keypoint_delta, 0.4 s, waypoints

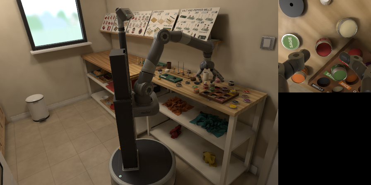R 520 602 1442, 3 100 -1, 95 -3 -31, 60, tips 0 -42 176, 30 124 157, 0 41 178, -30 124 157. Base. Camera 675, -3 42 91, 100 8 0

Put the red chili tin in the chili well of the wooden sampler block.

R500537500499499499499499499t500500500i500499501m500500500r500499501 B500500500
